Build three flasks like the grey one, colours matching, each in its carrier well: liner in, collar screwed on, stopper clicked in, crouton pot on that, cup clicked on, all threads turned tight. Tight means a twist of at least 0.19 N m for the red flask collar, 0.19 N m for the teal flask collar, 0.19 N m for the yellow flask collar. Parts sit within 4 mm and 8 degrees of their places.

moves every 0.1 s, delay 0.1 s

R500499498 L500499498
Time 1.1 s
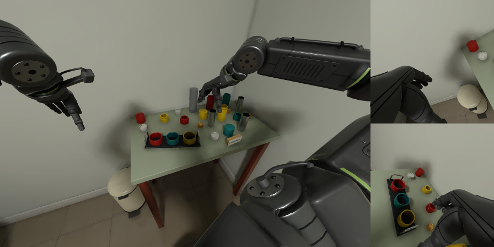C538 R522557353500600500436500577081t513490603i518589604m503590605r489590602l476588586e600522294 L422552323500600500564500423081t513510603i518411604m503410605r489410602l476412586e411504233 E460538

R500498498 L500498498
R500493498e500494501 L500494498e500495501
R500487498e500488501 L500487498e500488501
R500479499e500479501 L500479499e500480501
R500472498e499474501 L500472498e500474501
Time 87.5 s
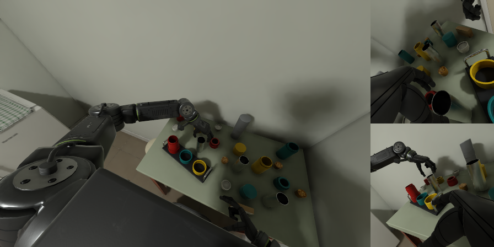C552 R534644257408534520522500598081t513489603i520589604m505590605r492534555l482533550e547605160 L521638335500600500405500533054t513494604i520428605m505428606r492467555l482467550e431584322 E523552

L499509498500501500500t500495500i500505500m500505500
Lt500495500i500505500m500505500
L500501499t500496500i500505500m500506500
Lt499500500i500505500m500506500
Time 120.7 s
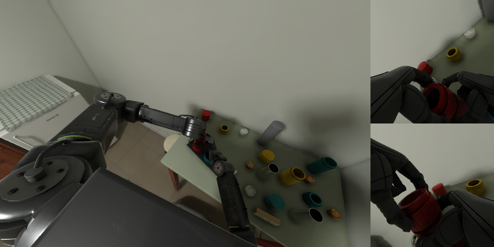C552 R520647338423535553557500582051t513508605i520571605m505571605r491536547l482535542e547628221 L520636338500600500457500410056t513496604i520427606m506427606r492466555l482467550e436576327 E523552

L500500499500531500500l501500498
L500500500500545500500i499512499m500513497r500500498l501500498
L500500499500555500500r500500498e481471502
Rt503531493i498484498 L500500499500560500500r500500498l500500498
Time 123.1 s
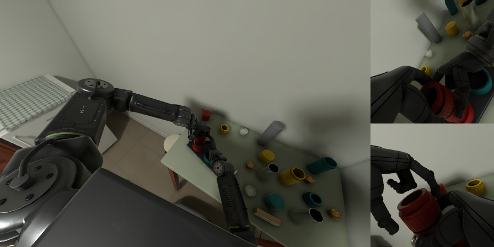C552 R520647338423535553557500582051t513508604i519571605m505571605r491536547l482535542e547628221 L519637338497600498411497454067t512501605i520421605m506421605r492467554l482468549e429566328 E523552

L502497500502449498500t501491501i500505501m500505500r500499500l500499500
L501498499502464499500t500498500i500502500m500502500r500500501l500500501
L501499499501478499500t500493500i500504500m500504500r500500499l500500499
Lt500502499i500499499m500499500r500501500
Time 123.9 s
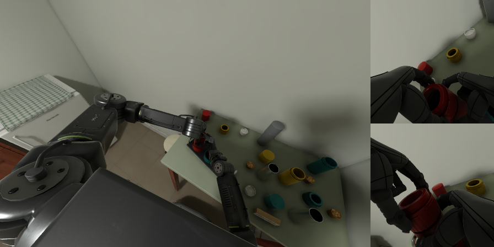C552 R520647338423535553557500582051t513508604i520571605m505571605r491536547l482535542e547628221 L520636339501600500458500409062t512498604i520424605m506423605r492466555l482467550e436576327 E523552

Lt500495500i500504500m500505500
L499500497500501501500t500495500i500504500
Lt500499500i500505500m500505500
Li500504500m500505500
Lt500494500i500502500m500502500
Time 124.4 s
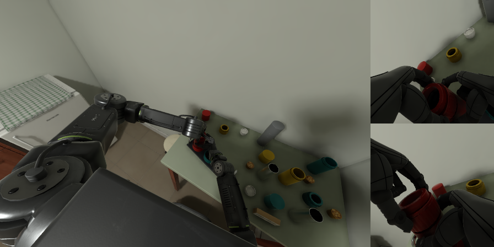C552 R520647338423535553557500582051t513508604i520571605m505571605r491536547l482535542e547628221 L520636338500600500457500410056t513496604i520427605m505427605r492466556l482467550e436576327 E523552

Lt500484499i500505500m500506499r500500498l500500498
L500499499500507500500t501476497i499509499m500509498l501500498
L500499499500518500500t501476497i499511499m500511498r500500497e489491500
Rt503532493 L500499499500533500500t501476497i499513499m500513498l501499498
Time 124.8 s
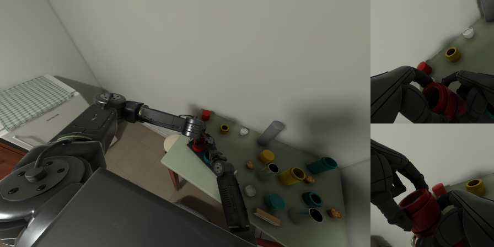C552 R520647338423534553557500582051t513507604i520570605m505571605r491536547l482535542e547628221 L520636338500600500454500411053t513493604i520428605m505428605r492466554l482467549e435576327 E523552

L500499499500546500500r500500498l501500498e479476501
L500500499500555500500r500500498l500500498
L500500498499561500500r500500498l500500498
L500500498499561499500
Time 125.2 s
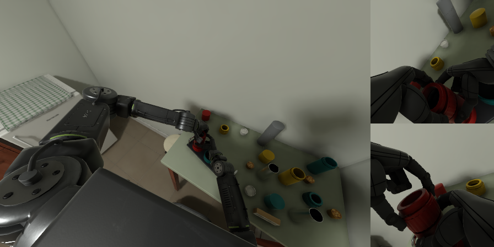C552 R520647338423535553557500582051t513507604i520570605m505571605r491536547l482535542e547628221 L520636338498600500420499441052t513493604i520428605m505429605r492466552l482467546e430570327 E523552

L500500499499558499500r500500498l500500498
L500499501500552498500
L501499502500545498500
L501499502500537498500t502485499i500508500m500508499r500500499e511501503
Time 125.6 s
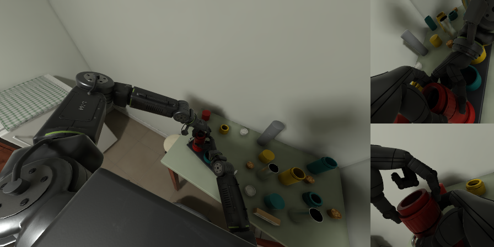C552 R520647338423534553557500582051t513507604i520570605m505571605r491536547l482535542e546628221 L519636338498600500400498497052t512493604i520428605m505428605r492466549l482467544e431560329 E523552

L501499500500525499500t499497500i500501500m500501500r500500501
Lt498501500i500499500m500499500l500500501
Lt498501500i499499500m500498500
Lt498502500i500498500m500498500
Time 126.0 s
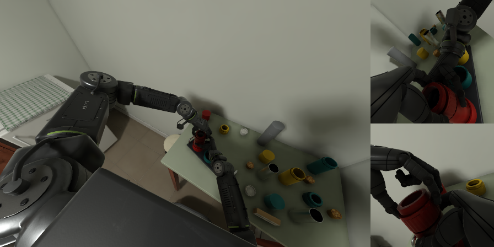C552 R520647338423535554557500582051t513507604i520570605m505571605r491536547l482535542e547628221 L520636338500600500403500523056t513495605i520426605m505427605r492466550l482467545e433560330 E523552

L501499498500501500500t499502500i500498500m500498500
L501499499500497500500t500506500i500494500m500494500r500500501l500500501
L500499499500487500500i500496500m500496500r500500503l500500502
L500500499500475500500m500497500r500500503l500500503e499487501
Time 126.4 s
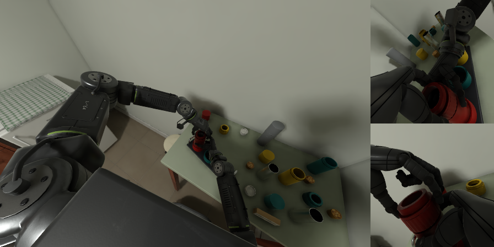C552 R520647338423535553557500582051t513507604i520570605m505571605r491536547l482535542e547628221 L520636338500600500403500523064t511499605i520422605m506422605r492466551l482467546e433560330 E523552

L500500497500464500500t501501500r500499503e492497498
L501499496500457500500r500500502
L501498496500449499500r500500502l500500501
L502498498501443499500l500500501
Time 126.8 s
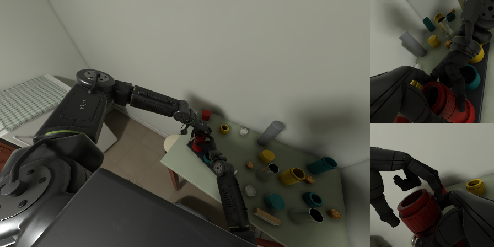C552 R520647338423535553557500582051t513507604i520570605m505571605r491536547l482535542e547628221 L519637338498600499401498488067t512501605i520421605m506421605r492466554l482467548e432558329 E523552

L502497501502438498500
L502497502503436498500t500499500i500502500m500502500l501500501
L502496502503441498500t500497500
L502497500502450498500t501490501i500505501m500505500r500500499l501500500e524523500
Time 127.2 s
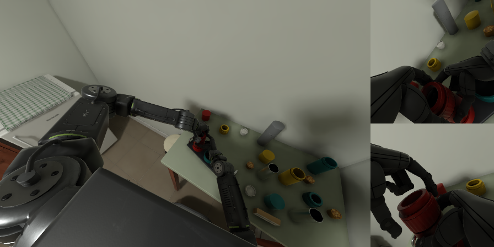C552 R520647338423535553557500582051t513507604i520570605m505571605r491536547l482535542e547628221 L520637338499600499426498432066t512500605i520422605m506422605r492466555l482467550e430569327 E523552

L501498499502465499500t500499500i500501500m500501500r499500500
Lt500501500
Lr500500501l500500501
hold
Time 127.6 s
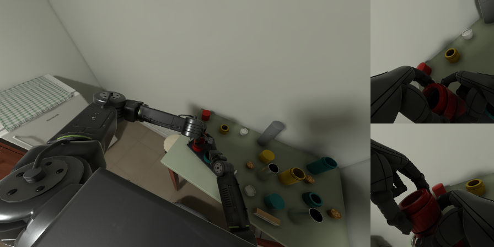C552 R520647338423534553557500582051t513507604i520570605m505571605r491536547l482535542e547628221 L520636338500600500456500410061t512497605i520424605m506424605r491466555l482467549e435575327 E523552

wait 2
Li500502500m500502500
L500499499t500497500i500505500m500505500
Li500506500
Rt504532493i498484498 Li500505500m500505500
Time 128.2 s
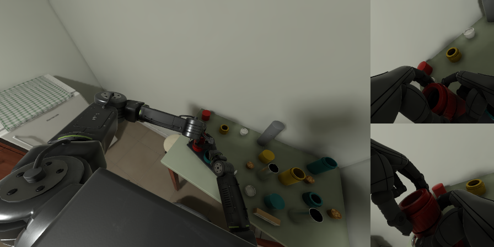C552 R520647338423535553557500582051t513507604i520570605m505571605r491536547l482535542e547628221 L520636338500600500457500410060t512498605i520425605m505425605r492466556l482467550e436575327 E523552

Lt500500499i500501500m500502500
L500499499499502500500t500493500i500504500m500504499r500500499l500500499
L500499499499510500500t501483500i499508500m500507499r500500497l500500498
L500499499500522500500t501477498i499512499m500511498
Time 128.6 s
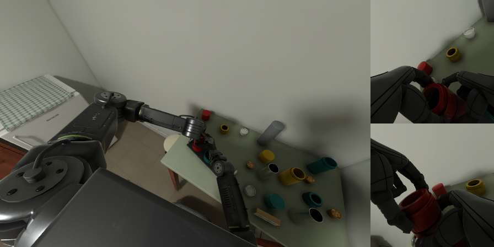C552 R520647338423535553557500582051t514507604i519570605m505571605r491536547l482535542e547628221 L520636338500600500457500410056t513496604i520428605m506428605r492466556l482467550e436575327 E523552

L500500499500537500500l501500498
L500500499500549500500t501478497i499514499m500512498r500500498l501500498e479477500
L500500499500557500500r500500498
L500500498500561500500r500500498l500500498
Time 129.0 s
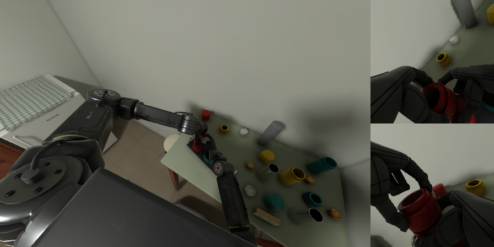C552 R520647338423535554557500582051t514507604i519570605m505571605r491536547l482535542e547628221 L520636338499600500432499427052t513494605i520429605m505429605r492466553l483467548e431572327 E523552

L500500499499559499500t500478497r500500498l500500498
L500500500499555499500
L501499502500549499500t502478497r500500498l500500498
L501499502500543499500
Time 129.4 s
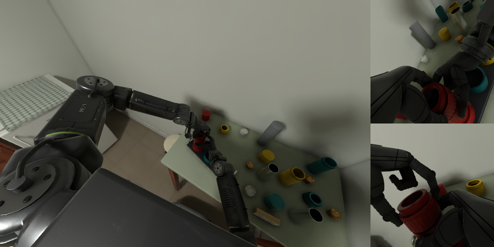C552 R520647338423535554557500582051t514507604i519570605m505571605r491536547l482535542e547628221 L520637338498600499402498481052t511493605i519429605m505429605r492466550l482467545e430561329 E523552

Rt502532493i499485498 L501499501500534499500t501489500i500507500m500506500
L501499499500523499500t498500500i499500500m499500500r500500501l500500501
Lt497501500i500499500m500499500
Lt498501500i500499500m500498500
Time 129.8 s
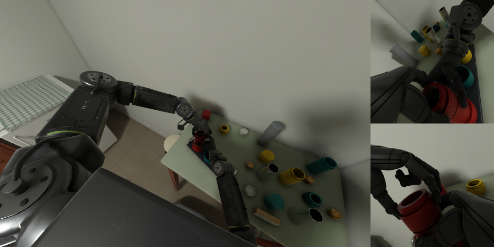C552 R520647338423535554557500582051t514507604i519570605m505571605r491536547l482535542e547628221 L520636339500600500402499519054t514494605i520428605m505428605r492467549l482467544e433560330 E523552

Lt498502500i500498500m500498500
Lt499502500i500498500m500497500
L500500498500495500500t500505500i500494500m500495500r500500502l500500501
L500500498500485500500t501504500i500496500r500500503l501501502e502487502
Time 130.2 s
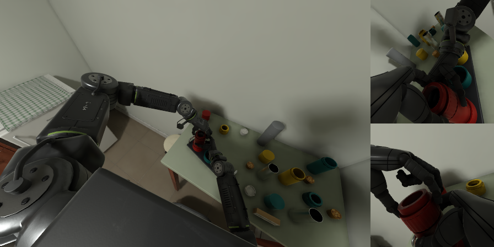C552 R520647338423535554557500582051t514507604i519570605m505571605r491536547l482535542e547628221 L520636339500600500403500524059t511497605i519425605m505426605r492467550l482467545e433561330 E523552

L500500498500473500500m500497500e500482502
L500499497500463500500r500499503l500501502e494494499
L501499497500456500500r500500502e486516494
Rt501532493 L501498497500449499500l500500501
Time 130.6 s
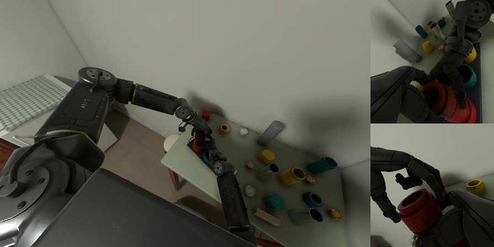C552 R520647338423534554557500582051t514507604i519570605m505571605r491536547l482535542e547628221 L520637339499600500400499503067t512501605i520421605m505421605r492466553l483468547e433557330 E523552

L501498499501443499500r500500501l500500501
L502497501502438498500
L502496502502436498500t500499500i500502500m500502500l500499502
L502497502502442498500t500498500l500499501e520529498
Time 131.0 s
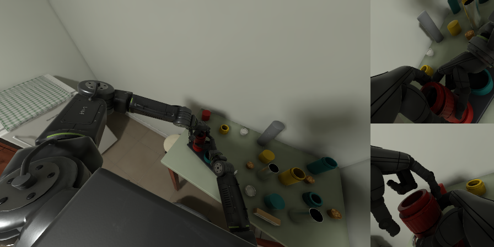C552 R520647338423535553557500582051t513507604i519570605m505571605r491536547l482535542e547628221 L520637338498600499413497451067t512501605i520421605m505421605r492466555l482468549e429567327 E523552

L502497501502451499500t501490501i500505501m500505500r499500499l500499500
L501498499502467499500t500498500i500501500m500501500r499500500l501500500
L501499499501481500500t500494500i500504500m500504500
Lt500502499i500499500m500499500r500500501l500500501
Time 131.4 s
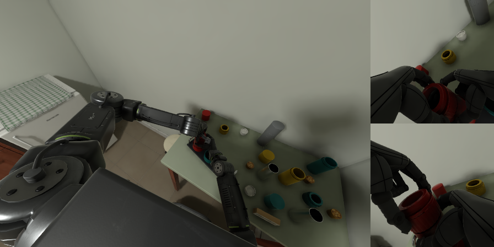C552 R520647338423534554557500582051t513507604i519570605m505571605r491536547l482535542e547628221 L520636338500600499451499413059t512496605i519425606m505425605r491466555l482467550e434575327 E523552

Lt500502499
Lt501503500
hold
L500499498t500497500m500502500
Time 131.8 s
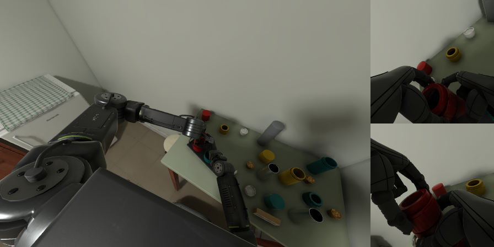C552 R520647338423535553557500582051t513507604i519570605m505571605r491536547l482535542e547628221 L520636338500600500457500410061t512498604i520424606m505424605r491466556l482467550e436576327 E523552

Lt500495500i500503500m500505500
hold
L499499499t500501500m500505500
Lt500501500i500503500m501500500
hold
L500499499500502500500i500503500
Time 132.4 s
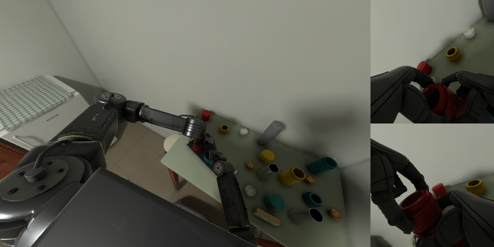C552 R520647338423534553557500582051t513507604i519570605m505571605r491536547l482535542e547628221 L520636338500600500457500410057t513497605i520427606m506427605r491466556l482467550e436576327 E523552

L500500499501510500500t500495501i500500499m499503500l500500499
L500500499500520500500t500486500i500505500m499507499r500500498l500500498
L500500499500535500500t501478498i500509500m499511498l501500498e481483500
L500500499500548500500t501477497i499511500m500511498r500500497l501500498
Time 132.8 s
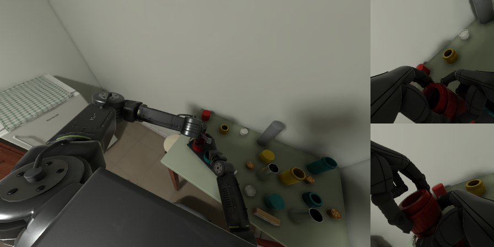C552 R520647338423534554557500582051t513507604i519570605m505571605r491536547l482535542e547628221 L520636338500600500447500415054t513494605i520428605m505428605r491466555l482467549e434575327 E523552

L500500498500557500500t500477497i499512499m500512498l501499498
L500500498500561500500r500500498
L500500499499560499500r500500498l500500498e504459509
L500499500499556499500r500500498l500500498
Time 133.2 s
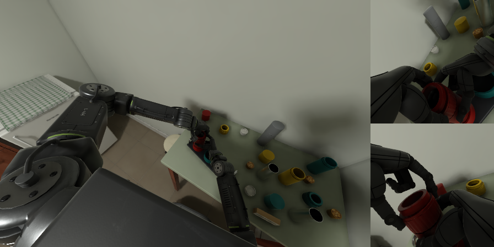C552 R520647338423535554557500582051t513507604i519570605m505571605r491536547l482535542e547628221 L520637338498600500409498458052t512493605i519428605m505428605r492466552l482466547e429568327 E523552

L501499501500550498500
L501499502500544498500m501513498r500500498l500500498
L501499501500535498500t501488499i500507500m500507499r500500499l500500499
L501499499500523499500t499499500i500501500m500501500r500500501l500500501
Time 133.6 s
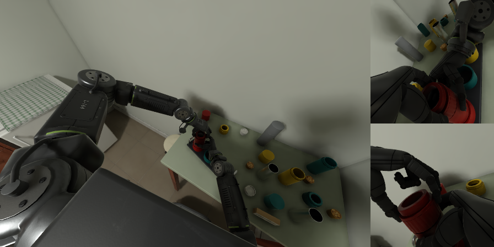C552 R520647338423534554557500582051t513507604i519570605m505571605r491536547l482535542e547628221 L520637339499600500400499509052t513493605i520428605m505428605r492466550l482466545e432558330 E523552

L501499498500513499500t498501500i500499500m499499500
Lt498501500i499498500m500498500
Lt498501500i500498500m500498500
Lt499502500i500498500m500497500
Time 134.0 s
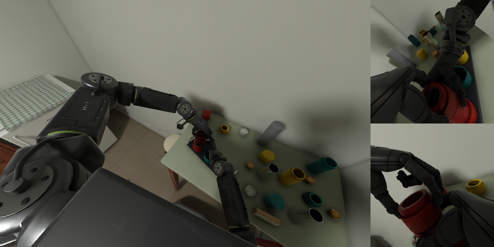C552 R520647338423535554557500582051t513507604i519570605m505571605r491536547l482535542e547628221 L520637339500600500403500524057t512495605i519426605m505426605r492466551l482466546e433561330 E523552

L501499499500495501500t500505500i500495500m500495500r500500501l500500501
L500500499500486501500i500496500r500500502l501501502
L500500499500474501500t501503500r500499503l501501502
L500500497500464500500m501499500l501501502e492497498
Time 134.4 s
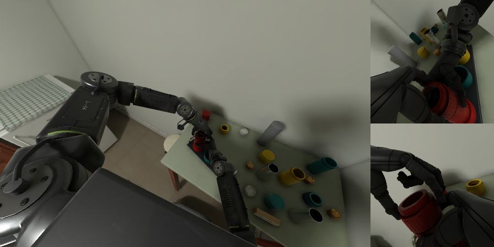C552 R520647338423535553557500582051t513507604i519570605m505571605r491536547l482535542e547628221 L520637339499600500401499517066t512500605i519421605m505422605r492466553l482467547e433560330 E523552

L500499496500456500500r500500502e486514494
L501498496500448499500l500500501e483533490
L502497499501442499500l500500501e490540490
L502497502502437498500r500500501
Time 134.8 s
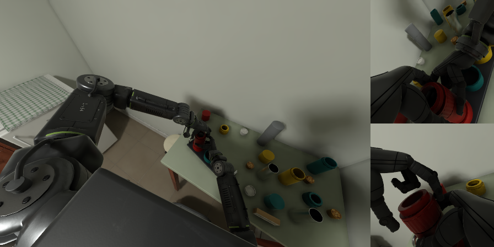C552 R520647338423535553557500582051t513507604i519570605m505571605r491536547l482535542e547628221 L519637337497600499404497473067t512500605i519421605m506421605r492466555l482467549e430561329 E523552

L502497502503436498500t500499500i500502500m500502500
L502497502503442498500t500498500i500501500e520529498
L502497500502451498500t501491501i500505501m500505500r500500499l500499499
L501498499502467499500t500498500i500501500m500501500r499500500l500500501
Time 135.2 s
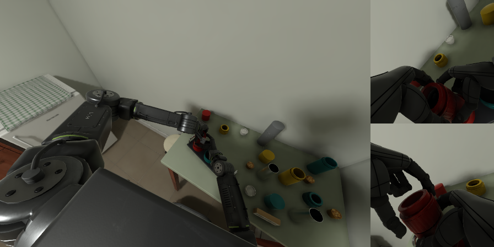C552 R520647338423535553557500582051t513507604i519570605m505571605r491536547l482535542e547628221 L520637338499600499438499422064t512499605i519422605m506423605r492466556l482468550e431573326 E523552

L500499499501481500500t500494500i500504500m500504500r500500499l500499500
Lt501487500i500507500m500507500r500500498l500500498
Lt500502499i501499500m500498500r500500501l500500501
Lt500504499r500500501l500500501
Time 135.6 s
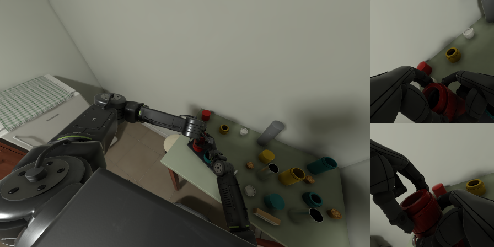C552 R520647338423534553557500582051t513508604i519570605m505571605r491536547l482535542e547628221 L520636338500600500457500410055t512494605i520427606m506427605r492466554l482467549e436576327 E523552

Lt500505499i500496500m500495500
Lt501499500i500500499m500503500
Lt500494500i500503500m500505500
Lt500494500i500504500
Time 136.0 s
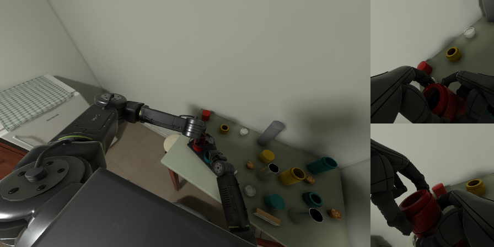C552 R520647338423535553557500582051t513507604i519570605m505571605r491536547l482535542e547628221 L520636338500600500457500410062t512498604i520424606m506423605r492466555l482467550e436576327 E523552

Lt500499500i500505500m500505500
Li500504500m500501500
Lt500496500i499500500m500501500
L501499498500502500500t501486500i499503500m500505499r500500499l501500499
L501499498500510500500t501477498i499508500m500509498r500500497l501500498
L500500499500520500500t501475497i500511499m500511498
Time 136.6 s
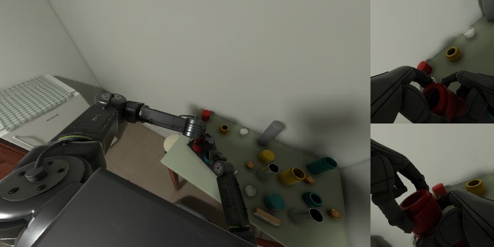C552 R520647338423535553557500582051t513507604i519570605m505571605r491536547l482535542e547628221 L520636338500600500457500410055t513495604i520428605m506428605r492466555l482467550e436576327 E523552

L500500499500535500500t501475497i500512499m500512498l500500498
L500500500500548500500r500500498l500500498e479476501
L500500499500557500500r500500498
L500500499499561500500r500500498l501500498
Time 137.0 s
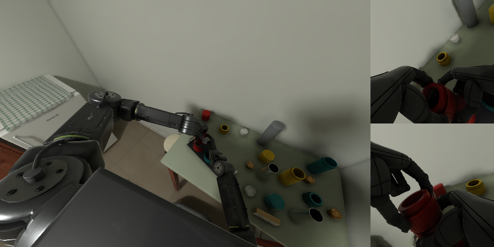C552 R520647338423535554557500582051t513507604i519570605m505571605r491536547l482535542e547628221 L520636338499600500433499426052t513494605i520429605m506428605r492466552l482467547e431573326 E523552

L500500499499560499500
Rt503532493m500485496 L500500500499557499500m499512498r500500498l500500498
L500499501500551498500
L501499501500544498500
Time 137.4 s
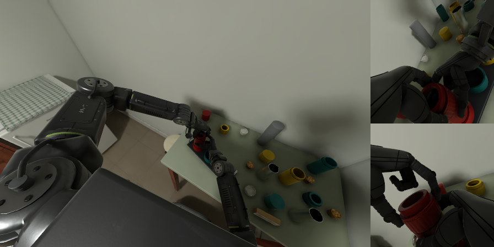C552 R520647338423535554557500582051t513507604i519570605m505571605r491536547l482535542e547628221 L520637338498600499402498480052t512493605i520428605m505428605r492466550l483467545e430562329 E523552

L501499501500534498500t501488499i499506500m500507499
L501499499500522499500t498500500i500501500m501500500r500500501l500500501
L501499498500512499500t498501500i500499500m500499500
Lt498501500i500499500m500498500
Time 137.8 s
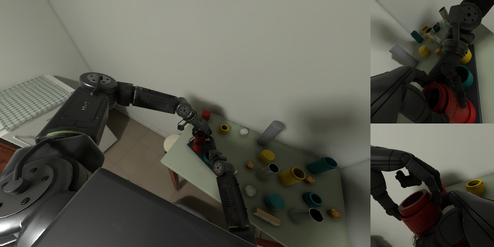C552 R520647338423535554557500582051t513508604i519571605m506571605r491536547l482535542e546628221 L520636339500600500402500519054t514494605i520428605m505428605r492467549l482467545e433561329 E523552

L501500498t498501500i500498500m500498500
Lt498502500i500497500m500497500
L501500499500495501500t499505500i500495500m500495500r500500502l500500501e502495501
L500500499500485501500t500504500l500500503
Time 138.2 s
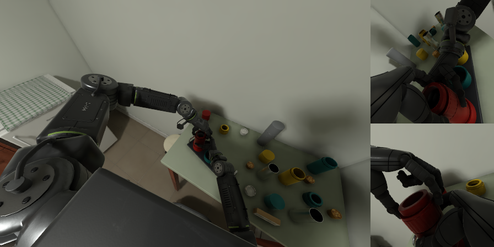C552 R520647338423535554557500582051t513508604i519571605m506571605r491536547l482535542e547628221 L520636339500600500403500524059t512496605i520425605m505425605r492467550l482467545e433562329 E523552

L500499498500473501500t501503500
L500499497500463500500r500500502l501500503e492497498
L500499496500455500500t501500500l500500501
L501499497500448499500r500500502l500500501
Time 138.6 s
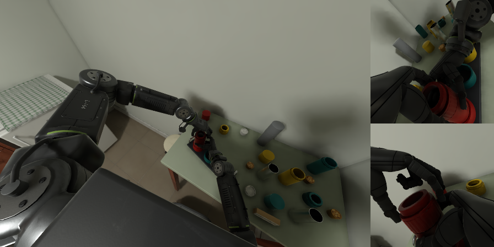C552 R520647338423535553557500582051t513508604i519571605m506571605r491536547l482535542e547628221 L520637339498600500400498503067t512501605i520421605m505421605r492467553l482467548e433558330 E523552

L502498499501441499500l500500501
L502497501502437498500
L502496502503436498500t500498500i500502500m500502500r500500501
L502497501503443498500t500497500e520529498
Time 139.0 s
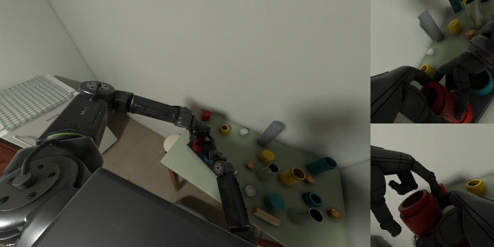C552 R520647338423535553557500582051t513508604i519571605m506571605r491536547l482535542e547628221 L520637338498600498414497450067t513500605i520421605m505421605r492467554l482467550e430568327 E523552

L502497500502453498500t500489501i499506501m500506500r500499499l500500499
L501498499502468499500t500498500i500502500m500501500r500500501l501500500
Lt500502500i500499500r500500501
Ll500500501
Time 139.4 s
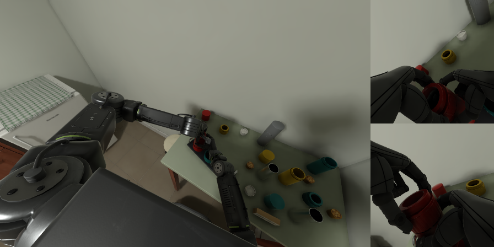C552 R520647338423534554557500582051t513508604i519571605m506571605r491536547l482535542e547628221 L520636338500600500451500413057t512495605i520426606m505425605r492466554l482467549e435575327 E523552

hold
hold
hold
Lt500499500i500502500m500503500
L499500499500501500500t500497500i500504500m500505500
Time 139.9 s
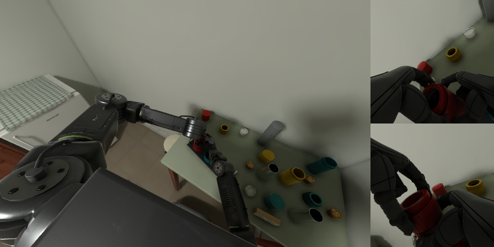C552 R520647338423535553557500582051t513508604i519571605m506571605r491536547l482535542e547628221 L520636338500600500457500410062t513498605i520423605m505424605r492467556l482467550e436576327 E523552

Li500504500m500505500
Li500504500m500505500
Lt500502500i500504500m501500500
L500499498500502500500i500505500
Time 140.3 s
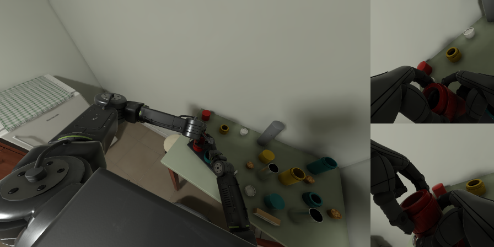C552 R520647338423535553557500582051t513508604i519571605m506571605r491536547l482535542e547628221 L520637338500600500457500410056t513496605i520427605m505428605r492467556l482467550e436576327 E523552

L500499498500510500500t500497500i500501500m500502500
L500499498500521500500t500487500i499505500m499507499r500500498l500500498
L500500498499536500500t501479498i499509499m499511498r500500497
L500500499499549500500t501478498i499512499m500512498l501500498e480475501
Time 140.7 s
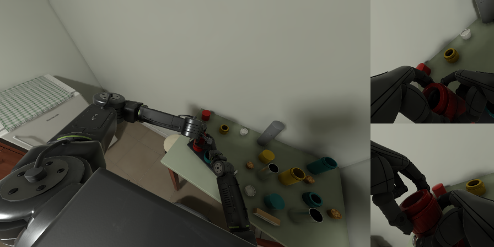C552 R520647338423534554557500582051t513508604i519570605m506571605r491536547l482535542e547628221 L520636338500600500453500412056t513496605i520428605m506428605r492467556l482467550e434575326 E523552

L500500499499558500500t500478497i500513499m500513498r500500497l501499498
L500500499500561500500
L500500499500559499500r500500498l500500498
L500499500500555499500i499513499r500500498l500500498
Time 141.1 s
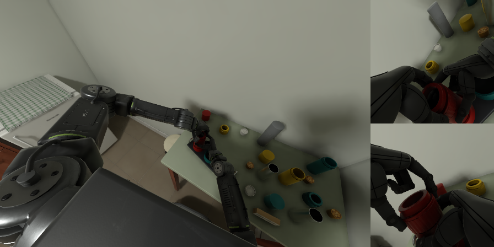C552 R520647338423535554557500582051t513508604i519570605m506571605r491536547l482535542e547628221 L520637338499600499417498445052t513494605i520429605m505429605r492466552l482466547e429567327 E523552

L500499501500549499500
L501499501500543499500t502479498m500514498r500500498l500500498
L501499501500534499500t501489500i500507500m500507499r500500499l500500499
L501499499500523499500t499500500i500501500m500499500r500500501l500500501
